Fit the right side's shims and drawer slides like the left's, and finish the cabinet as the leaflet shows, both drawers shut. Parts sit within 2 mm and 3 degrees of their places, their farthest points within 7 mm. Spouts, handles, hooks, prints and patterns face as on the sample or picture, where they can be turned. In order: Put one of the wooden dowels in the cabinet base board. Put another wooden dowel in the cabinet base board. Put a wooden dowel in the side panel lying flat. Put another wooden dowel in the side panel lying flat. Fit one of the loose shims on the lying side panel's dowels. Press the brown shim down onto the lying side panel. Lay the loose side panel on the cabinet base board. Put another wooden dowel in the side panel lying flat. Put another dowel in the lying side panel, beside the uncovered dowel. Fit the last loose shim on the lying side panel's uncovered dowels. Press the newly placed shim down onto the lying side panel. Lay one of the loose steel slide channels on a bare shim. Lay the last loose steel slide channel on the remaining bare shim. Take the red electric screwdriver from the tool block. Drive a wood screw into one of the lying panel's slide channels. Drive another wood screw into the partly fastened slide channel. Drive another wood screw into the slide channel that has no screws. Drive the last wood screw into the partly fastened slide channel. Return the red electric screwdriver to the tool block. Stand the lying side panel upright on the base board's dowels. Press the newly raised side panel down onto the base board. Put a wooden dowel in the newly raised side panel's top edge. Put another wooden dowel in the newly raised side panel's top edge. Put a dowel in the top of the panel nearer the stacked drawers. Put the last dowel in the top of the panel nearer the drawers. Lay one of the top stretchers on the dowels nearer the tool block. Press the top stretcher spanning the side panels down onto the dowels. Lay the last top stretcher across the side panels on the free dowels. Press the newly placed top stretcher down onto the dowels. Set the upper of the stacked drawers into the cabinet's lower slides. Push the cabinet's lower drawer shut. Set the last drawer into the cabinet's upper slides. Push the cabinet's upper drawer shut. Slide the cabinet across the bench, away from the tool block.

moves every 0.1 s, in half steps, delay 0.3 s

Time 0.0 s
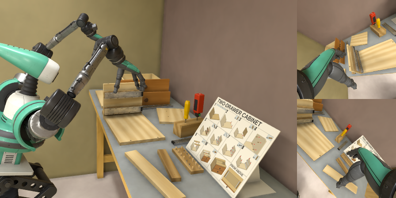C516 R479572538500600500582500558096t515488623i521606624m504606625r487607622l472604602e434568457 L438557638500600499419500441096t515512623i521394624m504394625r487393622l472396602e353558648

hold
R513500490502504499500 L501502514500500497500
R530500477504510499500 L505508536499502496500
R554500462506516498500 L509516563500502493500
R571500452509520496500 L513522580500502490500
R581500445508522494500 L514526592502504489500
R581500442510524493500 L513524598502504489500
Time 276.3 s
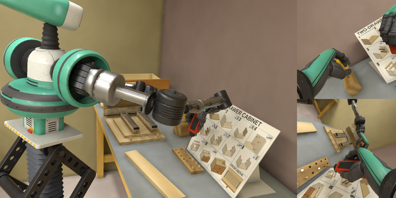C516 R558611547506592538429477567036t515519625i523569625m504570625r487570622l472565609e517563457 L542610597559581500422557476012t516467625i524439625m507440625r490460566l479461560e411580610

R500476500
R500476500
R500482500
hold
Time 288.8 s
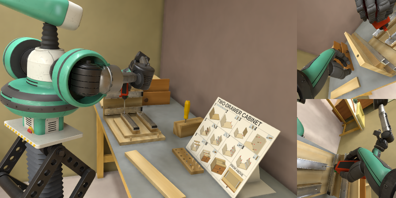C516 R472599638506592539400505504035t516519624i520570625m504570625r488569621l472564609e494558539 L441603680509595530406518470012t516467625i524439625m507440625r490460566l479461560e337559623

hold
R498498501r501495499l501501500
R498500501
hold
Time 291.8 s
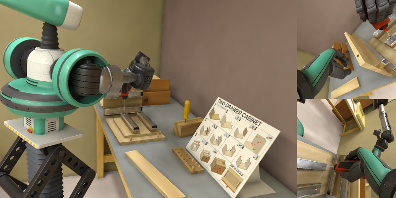C516 R472599638506592540400505504036t515519624i520570625m504570625r488570621l471565609e494559539 L441603680509595530406518470012t516467625i524439625m507440625r490460566l479461560e337559623

R500494500
hold
hold
hold
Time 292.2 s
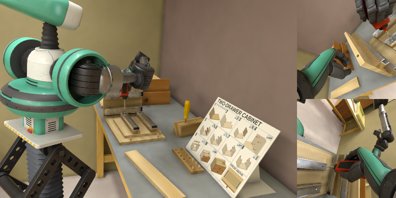C516 R472599638506592539400505504036t515519624i520570625m504570625r488570621l471565609e494559539 L441603680509595530406518470012t516467625i524439625m507440625r490460566l479461560e337559623

R500492497
R500490497
hold
R500496500
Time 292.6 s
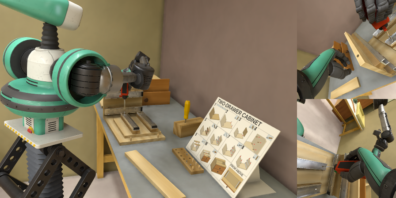C516 R472599638506592539400505504036t515519624i520570625m504570625r488570621l471565609e494558539 L441603680509595530406518470012t516467625i524439625m507440625r490460566l479461560e337559623

R500496500
hold
L499496498
L499476498
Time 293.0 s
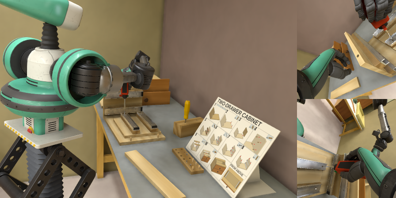C516 R472598638506592539400505504036t515519624i520570625m504570625r488570621l471565609e494558539 L441603680509595530406518470012t516467625i524439625m507440625r490460566l479461560e337559623

L500450497
L499430486500496500500
L498424467501490502500
L495438436501480502500
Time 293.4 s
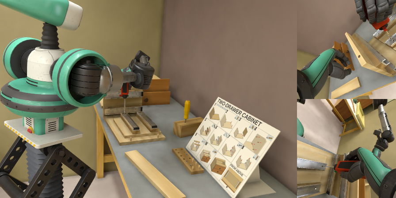C516 R472598638506592539400505504036t515519624i520570625m504570625r488570621l471565609e494558539 L441597679509595530406518470012t516467625i524439625m507440625r490460566l479461560e337558623

L495462409500470500500
L494482395500466500500
L494494395498464501500
L494508395498464501500
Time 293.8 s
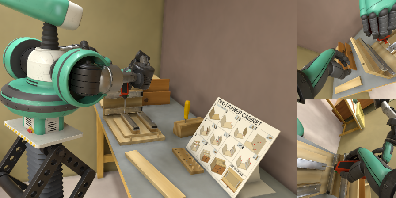C516 R472598638506592539400505504036t515519624i520570625m504570625r488570621l471565609e494558539 L440586665504595531412518456012t516467625i524439625m507440625r490460566l479461560e334555622

L493522398498466501500e527504512
L495546409498470501500
L496568428500476500500
L497590450498484501500
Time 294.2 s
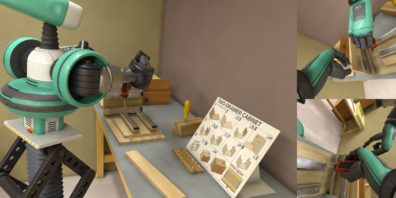C516 R472598638506592539400505504036t515519624i520570625m504570625r488570621l471565609e494558539 L438588646497595531424518437012t516467625i524439625m507440625r490460566l479461560e336556623

L497602470498490501500
L496606485
L500606493
L500604497
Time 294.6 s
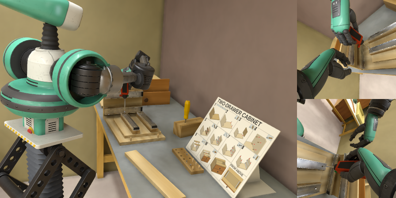C516 R472598638506592539400505504036t515519624i520570625m504570625r488570621l471565609e494558539 L438605636493595530433518428012t516467625i524439625m507440625r490460566l479461560e341562625

L499598498e510528497
L499582498
L499562498
L499536498
